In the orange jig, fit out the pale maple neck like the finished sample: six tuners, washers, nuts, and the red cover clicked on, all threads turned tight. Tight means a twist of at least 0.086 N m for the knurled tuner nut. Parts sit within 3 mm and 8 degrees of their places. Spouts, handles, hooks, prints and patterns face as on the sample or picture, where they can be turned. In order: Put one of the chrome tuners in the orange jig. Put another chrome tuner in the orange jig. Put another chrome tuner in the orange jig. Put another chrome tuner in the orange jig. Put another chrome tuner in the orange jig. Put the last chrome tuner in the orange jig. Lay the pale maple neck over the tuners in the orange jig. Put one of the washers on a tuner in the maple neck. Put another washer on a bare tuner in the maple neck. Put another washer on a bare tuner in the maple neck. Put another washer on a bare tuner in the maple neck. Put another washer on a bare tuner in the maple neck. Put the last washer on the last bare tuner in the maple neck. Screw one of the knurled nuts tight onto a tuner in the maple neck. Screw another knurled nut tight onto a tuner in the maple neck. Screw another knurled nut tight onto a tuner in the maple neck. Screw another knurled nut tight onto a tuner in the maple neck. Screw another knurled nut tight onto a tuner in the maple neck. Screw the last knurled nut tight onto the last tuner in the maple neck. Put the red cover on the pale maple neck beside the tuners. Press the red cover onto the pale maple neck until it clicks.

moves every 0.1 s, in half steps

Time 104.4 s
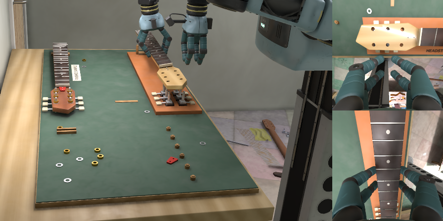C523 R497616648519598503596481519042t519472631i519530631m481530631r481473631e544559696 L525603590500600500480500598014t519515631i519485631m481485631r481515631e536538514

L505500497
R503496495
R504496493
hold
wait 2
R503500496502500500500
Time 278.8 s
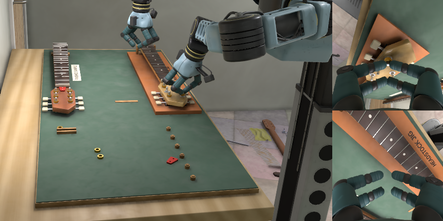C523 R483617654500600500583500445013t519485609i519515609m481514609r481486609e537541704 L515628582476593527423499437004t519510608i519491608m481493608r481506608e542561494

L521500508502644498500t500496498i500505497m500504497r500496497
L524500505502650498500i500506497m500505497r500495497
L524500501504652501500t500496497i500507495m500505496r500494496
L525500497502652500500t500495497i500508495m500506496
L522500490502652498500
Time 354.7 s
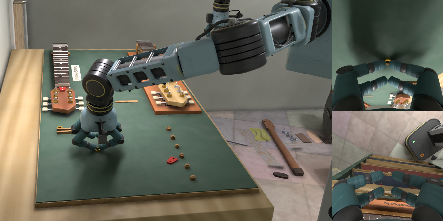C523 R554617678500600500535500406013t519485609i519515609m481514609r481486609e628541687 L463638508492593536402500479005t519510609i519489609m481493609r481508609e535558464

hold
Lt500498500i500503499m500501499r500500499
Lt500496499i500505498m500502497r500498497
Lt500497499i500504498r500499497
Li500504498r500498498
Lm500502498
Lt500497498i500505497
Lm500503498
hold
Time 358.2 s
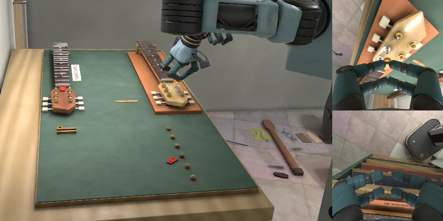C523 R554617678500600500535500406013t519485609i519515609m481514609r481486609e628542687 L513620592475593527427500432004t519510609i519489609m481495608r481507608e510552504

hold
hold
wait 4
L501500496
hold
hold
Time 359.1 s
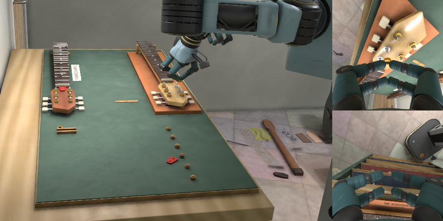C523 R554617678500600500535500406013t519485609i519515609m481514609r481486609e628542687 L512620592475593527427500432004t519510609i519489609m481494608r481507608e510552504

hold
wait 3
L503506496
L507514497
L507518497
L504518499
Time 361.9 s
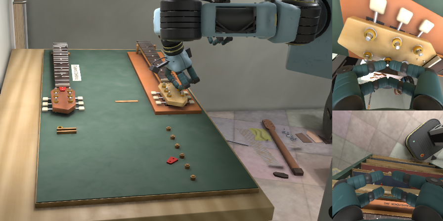C523 R554617678500600500535500406013t519485609i519515609m481514609r481486609e628541687 L521628590533593515459500591003t519509609i519490609m481495608r481506607e509556506

L506500479500654498500i499509494e491506586
L502500478500654500500e495500587
L497500477498652500500e497492583
L492500480498652502500
L489500482498652502500
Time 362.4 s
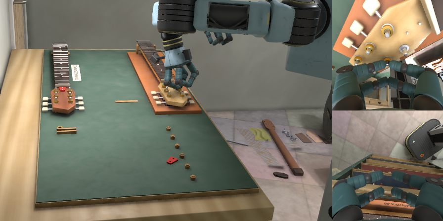C523 R554617678500600500535500406013t519485609i519515609m481514609r481486609e628542687 L521628584529593477563500578003t519509609i519490609m481495608r481506607e508556522

L485500485498654502500
L482500488498654500500
L481498494498654502500
L480498498498654502500e504476521
L479498504498654502500e502470509
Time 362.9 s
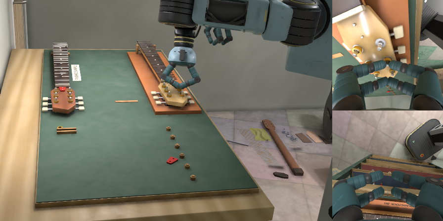C523 R554617678500600500535500406013t519485609i519515609m481514609r481486609e628542687 L516628583492593464598500479003t519509609i519490609m481495608r481506607e509554530

L480498508498652502500
L483500513498652502500
L487500516500648502500
L491500514500632502500
L495500513500608500500t500496497i499507495m500504497r500496497
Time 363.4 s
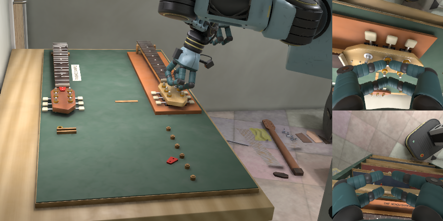C523 R554617678500600500535500406013t519485609i519515609m481514609r481486609e628542687 L512628586464593489530501405003t519510609i519490609m481495608r481506607e509548526

L498500508498570500500t500499499i500502498m500501499r500499499
Lt500501500i500499500m500499500r500501500
Lt500503500i500496500m500497500r500503500
Lt500505500i500494500m500495500r500505500
Li500496500m500495500r500505500
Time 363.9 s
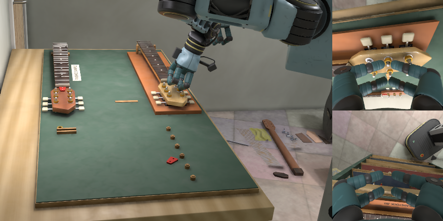C523 R554617678500600500535500406013t519485609i519515609m481514609r481486609e628542687 L512628587462593497508500400011t519514609i519486609m481491608r481510608e509547522

L502498498t500502500m500494500
Lm500496501r500503501
Lm500497501
hold
hold
L500498492502472500500
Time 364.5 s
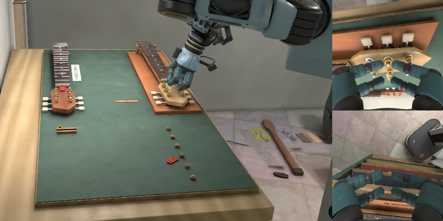C523 R554617678500600500535500406013t519485609i519515609m481514609r481486609e628542687 L512628587462593497508500400013t519515609i519485609m481486609r481514609e509547523

L500498488502438500500
L504496482500398500500
L508496481500372500500
L514496482500356500500e504522542
L520496484500350500500e503518527
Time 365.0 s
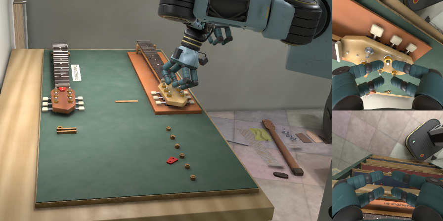C523 R554617678500600500535500406013t519485609i519515609m481514609r481486609e628542687 L513627584473593474570500429013t519515609i519485609m481486609r481514609e509550528

L523498486500350500500
L524498491500350500500
L525498497500350500500
L524498503500348500500
L521500506500348500500
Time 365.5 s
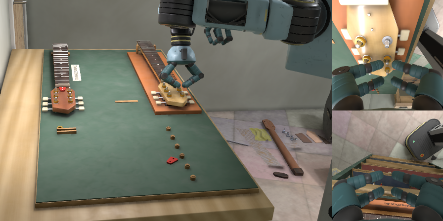C523 R554617678500600500535500406013t519485609i519515609m481514609r481486609e628541687 L518627583511593464596500529013t519515609i519485609m481486609r481514609e509555528

L518500510500348500500e495514454
L516500513500348500500e496504440
L513500517500348500500
L508498520500348500500
L502498521500348500500
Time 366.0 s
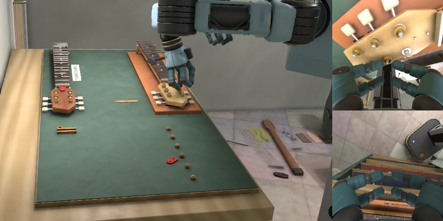C523 R554617678500600500535500406013t519485609i519515609m481514609r481486609e628542687 L522627587536593493517501599013t519515609i519485609m481486609r481514609e508556516

L496498522502348498500
L492500519502348498500
L488498518502348500500e512484439
L485498513502348500500
L483498511502348498500
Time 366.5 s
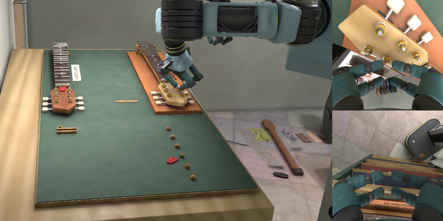C523 R554617678500600500535500406013t519485609i519515609m481514609r481486609e628542687 L519627592521593530420499559013t519515609i519485609m481486609r481514609e510554502

L480500506502348498500
L480502500502348498500
L480502498502352500500
L483502494502366500500e491504535
L485500495504390501500t500495500i500505500m500505500r500495500
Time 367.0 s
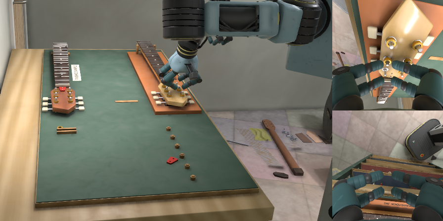C523 R554617678500600500535500406013t519485609i519515609m481514609r481486609e628541687 L514628592484593533409499459013t519515609i519485609m481486609r481514609e510554502

L491498494502428500500
Lt500495500i500505500m500505500
Lt500495500i500505500m500505500r500495500
Lt500501500i500505500m500505500r500495500
Lt500501499i500500499m500504500
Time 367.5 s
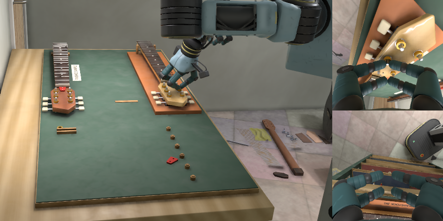C523 R554617678500600500535500406013t519485609i519515609m481514609r481486609e628541687 L513627592474593528426500432004t519510610i519490610m481493609r481507609e509554505

Lt500497498i500503497m500502498r500499499
Lt500494497i500506495m500504496r500497496
L500500498t500493496i500509494m500506494r500494494
hold
Li500509493
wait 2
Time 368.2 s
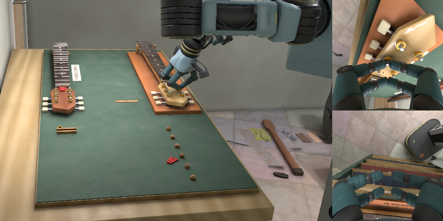C523 R554617678500600500535500406013t519485609i519515609m481514609r481486609e628541687 L513627592475593527426500432004t519510609i519490610m481495607r481506607e509555505

L506500501500528500500
L509500504500562500500
Re496500499 L515502505500602500500e508490469
L520502504500628500500
L522502500502644500500
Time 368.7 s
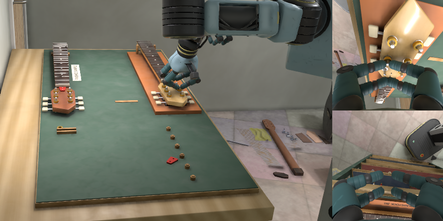C523 R554617678500600500535500406013t519485609i519515609m481514609r481486609e628541687 L515628593490593535404500474004t519510609i519490610m481495607r481506607e510553501

L523500497502650500500
L522500492502652500500
L521500488502652498500
L518500483500652498500
L516502481500654498500e488510561
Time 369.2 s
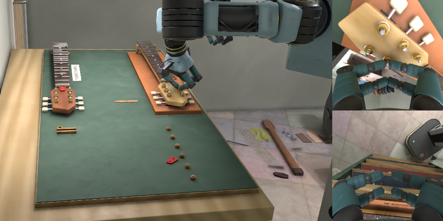C523 R555617678500600500535500406013t519485609i519515609m481514609r481486609e628541687 L520628591526593525431500573004t519509609i519490610m481495607r481506607e510555504

L511502478500654498500
L507502475500654498500
L501500476500654498500
L495502474498654500500
L490500478498654500500e501492576
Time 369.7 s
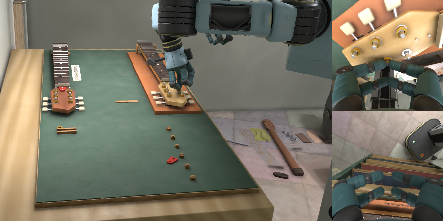C523 R554617678500600500535500406013t519485609i519515609m481514609r481486609e628541687 L522628586535593488534500594004t519509609i519489610m481495607r481506607e508556519

L486502481498654500500
L481500484498652500500
L480500488498652502500
L477502493498654502500
L476502499498654502500e504480521
